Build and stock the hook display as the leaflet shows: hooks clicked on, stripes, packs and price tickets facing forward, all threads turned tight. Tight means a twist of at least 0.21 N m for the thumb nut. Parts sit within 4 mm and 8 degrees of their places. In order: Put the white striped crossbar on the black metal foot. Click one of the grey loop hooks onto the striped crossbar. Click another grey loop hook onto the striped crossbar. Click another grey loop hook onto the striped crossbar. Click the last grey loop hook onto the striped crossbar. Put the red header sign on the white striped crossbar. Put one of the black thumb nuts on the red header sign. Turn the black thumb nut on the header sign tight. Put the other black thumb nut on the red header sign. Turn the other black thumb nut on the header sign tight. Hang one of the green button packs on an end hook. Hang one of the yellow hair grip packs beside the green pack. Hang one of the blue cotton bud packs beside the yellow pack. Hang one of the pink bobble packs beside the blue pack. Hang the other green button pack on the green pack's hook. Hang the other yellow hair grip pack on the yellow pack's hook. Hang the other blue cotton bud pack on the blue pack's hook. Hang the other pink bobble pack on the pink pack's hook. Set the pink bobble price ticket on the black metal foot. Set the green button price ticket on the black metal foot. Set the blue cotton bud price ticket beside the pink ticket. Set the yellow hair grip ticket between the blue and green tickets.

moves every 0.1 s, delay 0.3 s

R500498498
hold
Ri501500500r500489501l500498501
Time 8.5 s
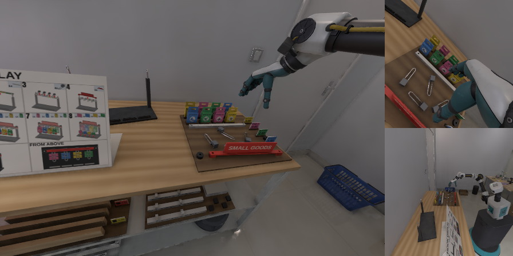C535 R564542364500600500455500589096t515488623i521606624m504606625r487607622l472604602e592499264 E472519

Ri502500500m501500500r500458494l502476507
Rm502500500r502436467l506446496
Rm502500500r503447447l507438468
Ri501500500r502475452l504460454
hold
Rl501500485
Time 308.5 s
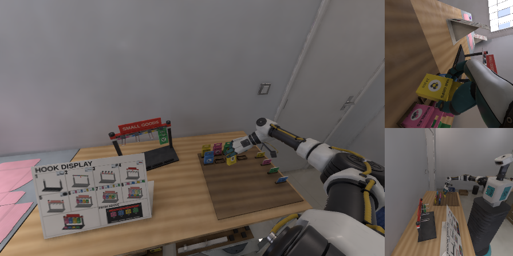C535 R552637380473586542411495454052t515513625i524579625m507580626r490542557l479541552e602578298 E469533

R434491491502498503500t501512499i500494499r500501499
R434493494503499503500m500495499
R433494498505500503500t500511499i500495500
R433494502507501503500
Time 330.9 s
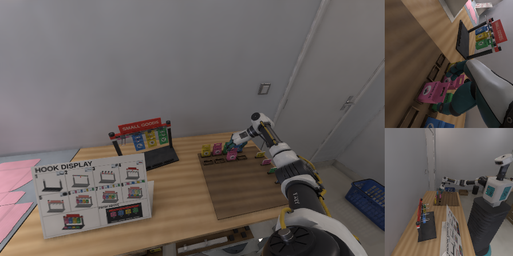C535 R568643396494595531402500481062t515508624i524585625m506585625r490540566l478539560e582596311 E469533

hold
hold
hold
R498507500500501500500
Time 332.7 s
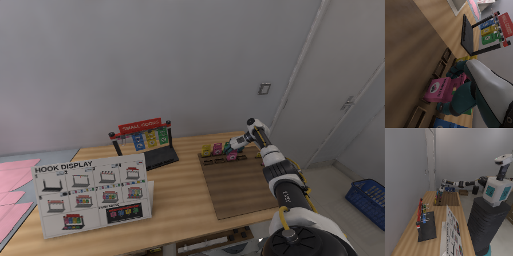C535 R567652398495595530402500483062t515508624i524585625m506585625r490540566l478539560e577598313 E469533

Rt500507500i500494500m500495500
hold
Rt500506500m500495500
Rt500505499
Rt501516498i499493500m500494499r500500497l500500498
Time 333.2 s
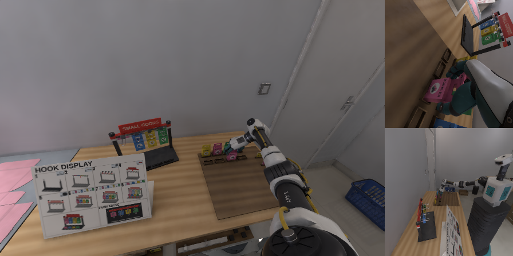C535 R567652398495595530402500483057t515511625i524583625m506583625r490540566l478539560e577598313 E469533

Rt502527495i499488499m500489497l501500497
R499491498t502527495i499486499m500487497r500500497
R499479498t502525495i499485498m500486497r500500497l501501497
R489470495499501499500t501520497i499488499m500489498r500500497
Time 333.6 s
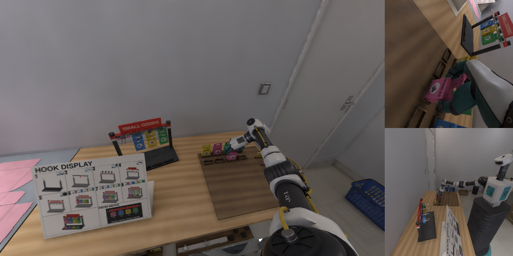C535 R567652398495595530402500483051t515514624i523581625m506581625r490540565l478539559e577598313 E469533

R470470490497501499500t501516498i499491499m499492499l501500498
R453472485497501499500t501512498i500493499m499494499r500500497l500500498
R445472481497502498500t501509499i500495499m500495499l500500498
R444473478497502499500t500507499i500496499m500497499r500501497l500500498
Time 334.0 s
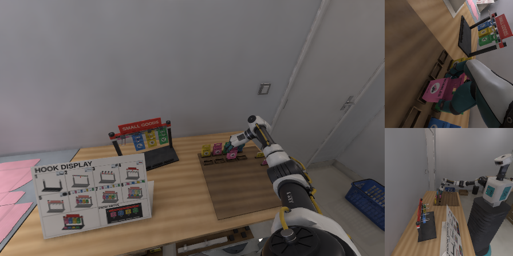C535 R564644397496596529401501483050t515515624i524580626m507580625r490540561l479540555e581598311 E469533

R448476479498503500500t500506500i500497500l500501499
R457480484499503500500t500508499i499496500r500502499
R464485488499503500500t501511499i499494500m500495499l500501499
R474489492t501515498i499492499m500493499r499501499l500501499
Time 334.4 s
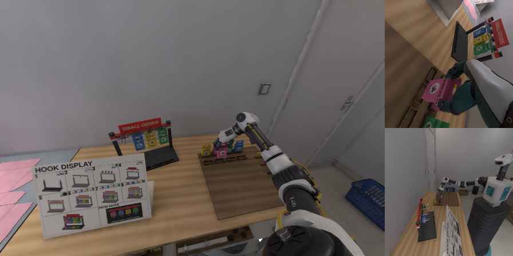C535 R542633389499597525401502486051t515514624i524580625m506580625r490540558l479540553e582601308 E469533

Rt501516498r499501499
Rl500501499
R500498499t501514498r500501499
hold
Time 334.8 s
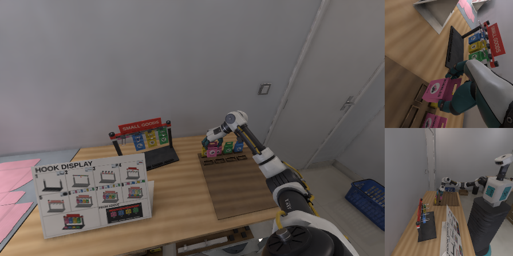C535 R529628385500597524401503489051t515514624i523580625m506580625r490542557l478541552e578605309 E469533

Rt501512499i500494500m500495499 B500500503
B500500513
Rt501511499i500495500 B500500528
Rm500496499 B500500542
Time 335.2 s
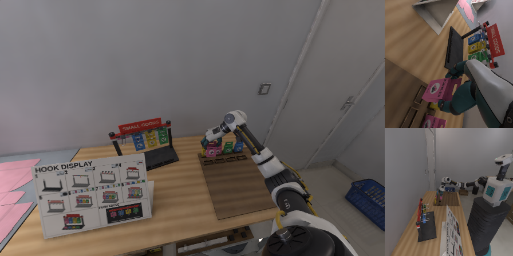C535 R528628385500597524401502489051t515514624i523580625m506580625r490543556l478542551e577604309 E469533

R499499499t500510499 B499499553
B499499562
B500500569
B500500572
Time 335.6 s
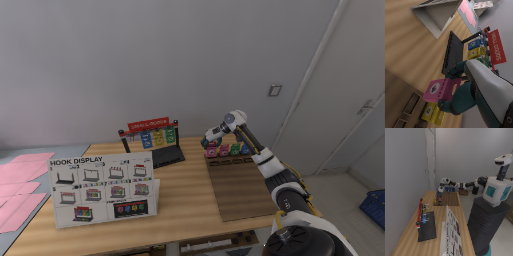C535 R528628385500597524401502489051t515514624i524580626m507580625r490543556l478542551e576604310 E469533

B499499571
B499499569
B500500561
B500500552
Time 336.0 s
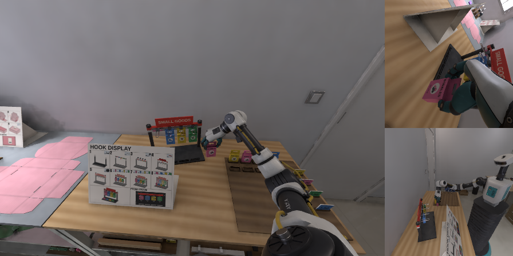C535 R528628385500597524401502489051t515514624i524580626m507580625r490543556l478542551e576605311 E469533

B500500539
B500500526
B500500512
Rt501511499
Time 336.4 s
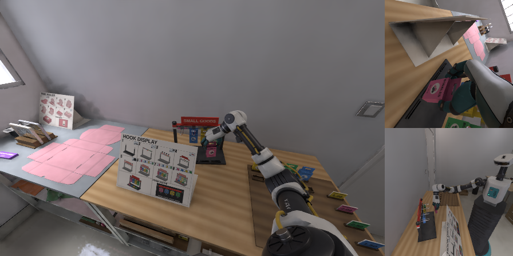C535 R529628385500597524401503489051t515514624i524580626m507580625r490543556l478542551e577605309 E469533

hold
hold
hold
hold
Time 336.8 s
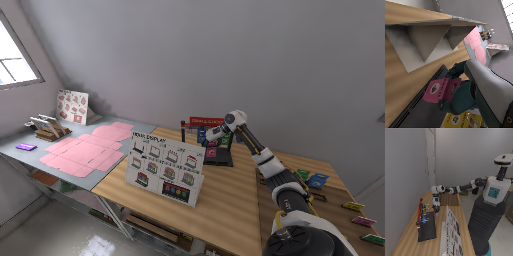C535 R529628385500597524401502489051t515514624i524580626m507580625r490543556l478542551e578604308 E469533

R488496501500502500500
R475494503501503500500
R461493506501505501500
R453493509502507501500
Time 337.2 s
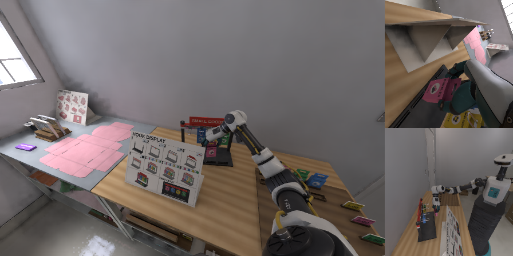C535 R527628386500597524401502490051t515514624i524580626m507580625r490543556l478542551e576605309 E469533

R448493511502508500500
R450493512502508500500
R459496516503508501500
R472500520504507501500
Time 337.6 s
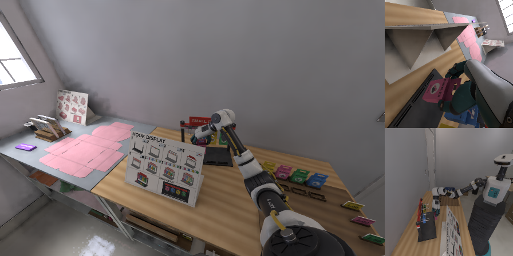C535 R509626390501597526400501499051t515514624i524580626m507580625r490543556l478542551e555613313 E469533

R486503520504505500500
R495504517
R499503509t502511499
hold
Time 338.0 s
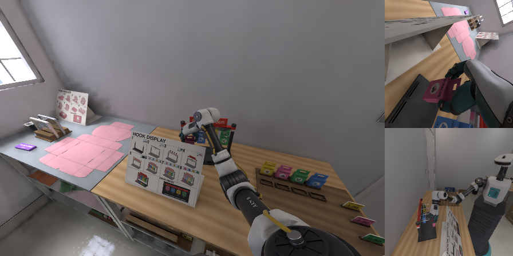C535 R497626398503596529400500509051t515514624i524580626m507580625r490543556l478542551e538614316 E469533

hold
R500497498501500500500
R500498500
R501497506500500501500
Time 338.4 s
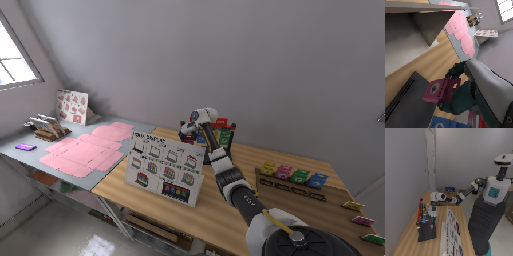C535 R496627401503595530400500509051t516514624i524580626m507580625r490543556l478542551e536613317 E469533

R502496513499500502500
R502496518
R502499520
R501500518
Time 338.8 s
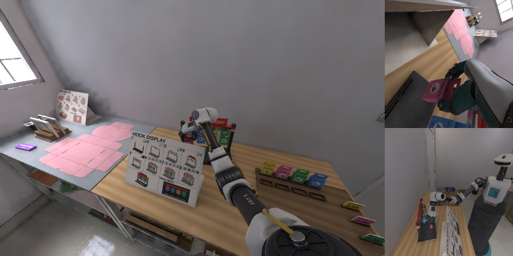C535 R497627404502595530400499509051t516514624i524580626m507580625r490543556l478542551e536610319 E469533

R501500514
R500499507
hold
hold
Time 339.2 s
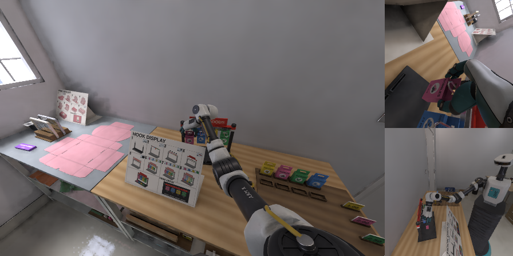C535 R498628412501596529400499509051t516514624i524580626m507580625r490543556l478542551e532603323 E469533

R500498498
Rt500508499i499495499m499497500
R500499499t500503500i500498500m500499500
Rt500499500i500501500m500501500
R499499498t500497500i500503500m500503500
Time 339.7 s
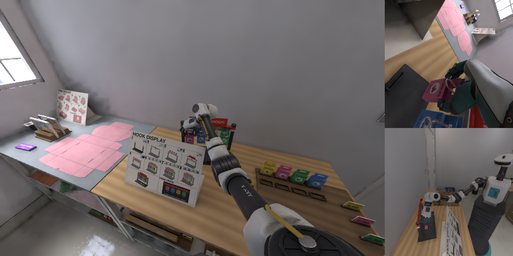C535 R498628413501595530400499509051t516514624i524580626m507580625r490543556l478542551e531602324 E469533

R499499498t500496500i500504500m500504500
R500498498
R500495498r500499502l500499501
R500490496r500497503l501498503
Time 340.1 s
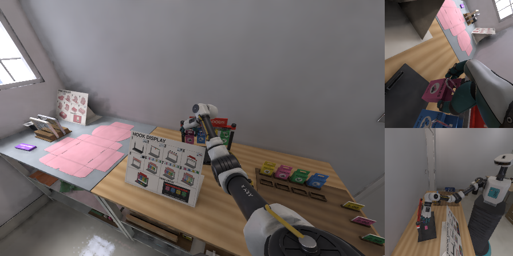C535 R497628413501595530400498510056t516511624i524582626m506582625r490543556l478542551e531602323 E469533

R499487494t499500500r500498506l501498506
R499487488r500499505l500499504
R499489484l500500502
R500493488r500500502l500500502
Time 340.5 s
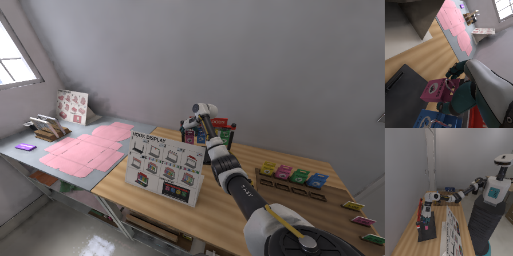C535 R498626412501595530400498510061t516509625i524585626m506585625r490541558l478540553e532602323 E469533

Rr500500502
Rr500500502
Rr500500502l500500502
Rr500500502
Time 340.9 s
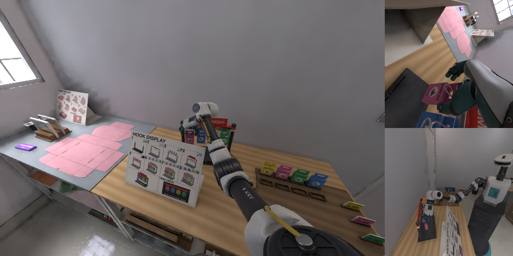C535 R497623408501595530400499510060t515509625i524585626m506585625r490541563l478540557e534605322 E469533

Rl501500501
R499497499l501499501
hold
hold
hold
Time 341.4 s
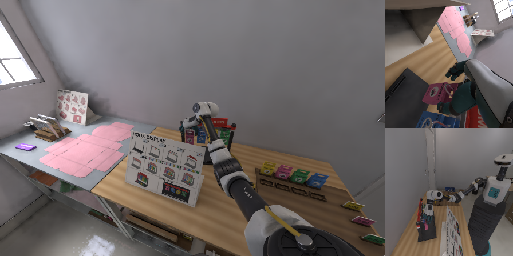C535 R497623408501595530400499509060t515509625i524585626m506585625r490541566l478540559e534605322 E469533

R500497499500499500500t500512500i500489500m500488500
R500497500500497499500
R500497500500496499500t500511500i500488500m500488500
R500497499500496500500t500503500
R500497499501496500500t500503500i500495500m500496500
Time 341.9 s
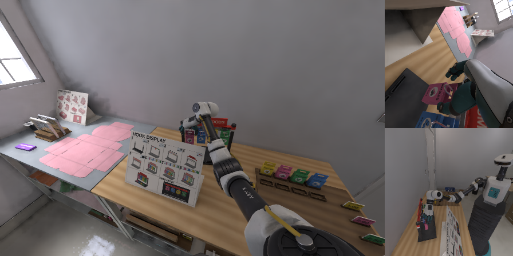C535 R497623409501595530400499508050t515514625i524580626m506579625r490540566l479539560e533604323 E469533

R500497499501496499500t500503500
R500497499500496499500i500497499
R500497500500496500500t501511498i499494499m500494499r500500498l500501498
R500497500500496500500t500501500i500501500m500499500r500499500l500500499
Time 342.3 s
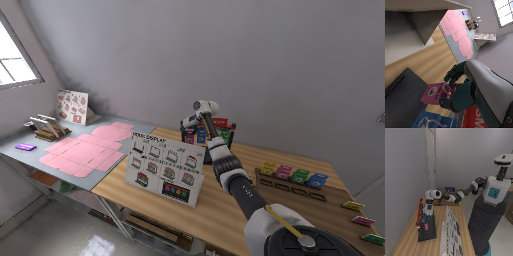C535 R497622409500595530400499502034t515521625i524570626m506570625r490540566l479539560e533602324 E469533

R500497500501497499500i500502500m500501500
R500497502501498499500r500500501l500500501
R500498504500499500500t500498500i500501500
R501499505
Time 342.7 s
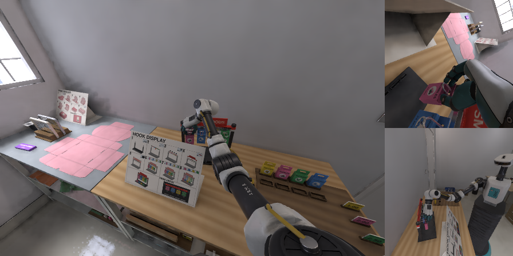C535 R497622410499595530400500496024t515527624i524567625m506567625r490540565l479539559e532600325 E469533

R501499505
R500498504
R500497504
R500499503
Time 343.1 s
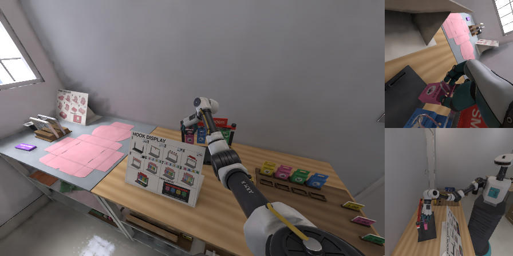C535 R498622412499595530400500495030t515524624i524569625m506569625r490540566l478539560e531596326 E469533

R500499503
R500498502
hold
R499496495
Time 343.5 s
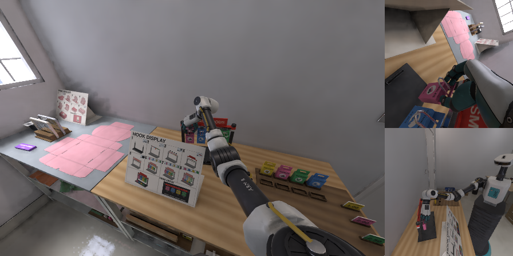C535 R498622414499595530400500495030t515524624i524569625m506569625r490540566l478539560e529593328 E469533

R499494492
R499495492
hold
hold
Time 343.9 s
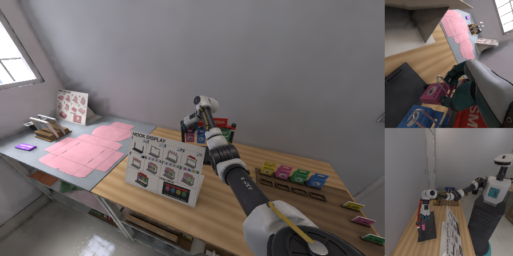C535 R498622414499595530400500495030t515524624i524569625m506569625r490540566l478539560e530594327 E469533

R500499499
hold
R500496497t500494500i500506500m500506500
R500485492t500484500i500516500m500516500
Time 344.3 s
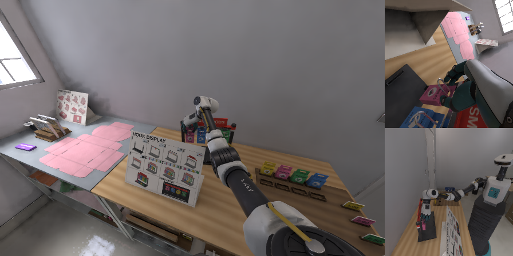C535 R498621413499595530400500495030t515524624i524569625m506569625r490540566l478539560e530595327 E469533

R503474486502499500500
R517468484507497501500
R533468485512494503500
R548479488514493503500
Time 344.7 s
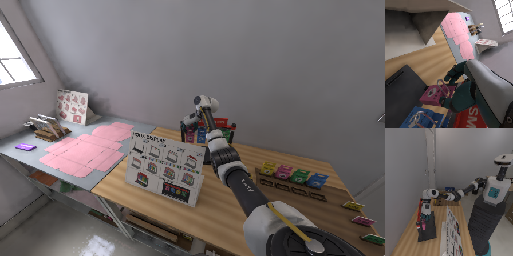C535 R498618411499595531400500495049t515515625i524579625m506579625r490540566l478539560e532597326 E469533

R553493490513494503500
R546503492510495502500
R534505494508496501500
R517503497505498501500
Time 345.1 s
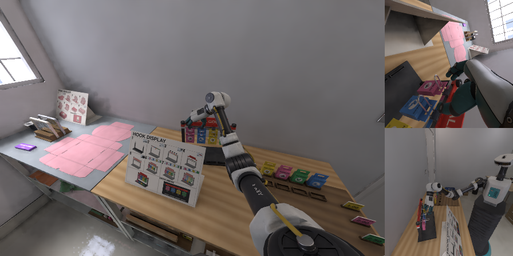C535 R513608407493588546401499487062t515508624i524585625m506585625r490540566l478539560e556602321 E469533

hold
hold
hold
hold
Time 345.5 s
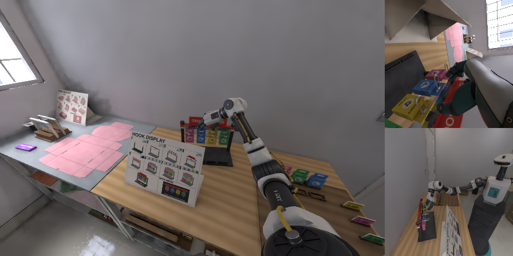C535 R524609406489583555401499483062t515508624i524585625m506585625r490540566l478539560e569601316 E469533

hold
R501499498
R501499498
hold
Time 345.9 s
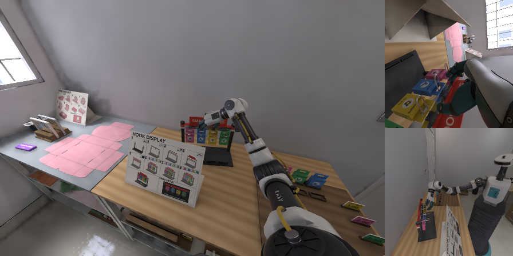C535 R524610406489583554401499483062t515508624i524585625m506585625r490540566l478539560e569601316 E469533

hold
hold
B499499493
B498497480
B497496465
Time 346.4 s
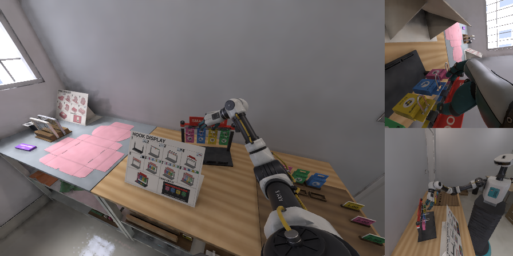C535 R525610406489583554401499483062t515508624i524585625m506585625r490540566l478539560e569601316 E469533

B496494452
B495492441
B494492434
B493492431
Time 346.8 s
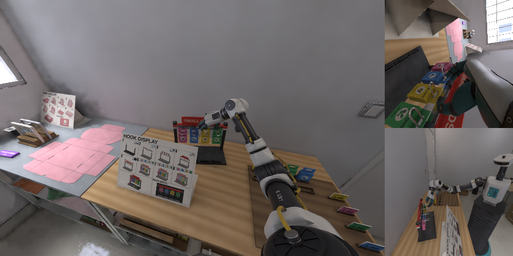C535 R525610405490583554401499483062t515508624i524585625m506585625r490540566l478539560e570601316 E469533

B493491428
B493491430
B494492434
B495493443
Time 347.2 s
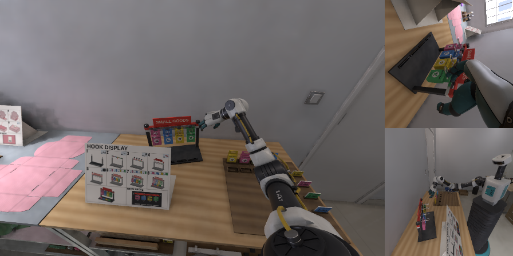C535 R525610405489583554401499483062t515508624i524585625m506585625r490540566l478539560e569601316 E469533

B496494453
B497496465
B498498480
hold
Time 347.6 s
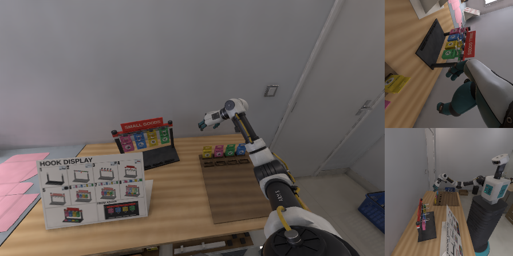C535 R525610406489583554401498483062t515508624i524585625m506585625r490540566l478539560e569601316 E469533

hold
hold
hold
hold
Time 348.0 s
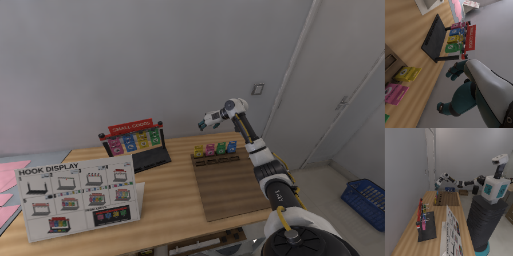C535 R525610406489583554401499483062t515508624i524585625m506585625r490540566l478539560e569601316 E469533

hold
hold
hold
R507506498502499500500
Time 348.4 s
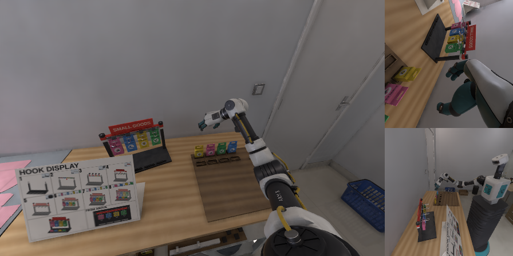C535 R525610406489583554401499483062t515508624i524585625m506585625r490540566l478539560e569601316 E469533

R515515498503499501500
R525524498505499501500
R531531498507498501500
R536537496508498501500
R539540495509499501500
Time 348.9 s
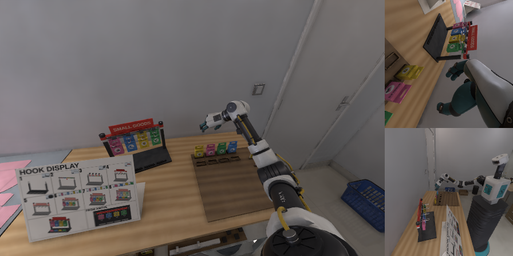C535 R529614406488582557402498482062t515508624i524585625m506585625r490540566l478539560e577600312 E469533

R536539495510500501500
R532537497509500501500
R524533500508501501500
R515528504507502501500
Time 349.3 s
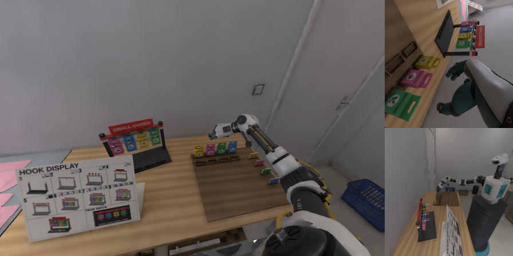C535 R544631405486574566402499480062t515508624i524585625m506585625r490540566l478539560e592595302 E469533

R505523504
R499517503
R497508501
hold
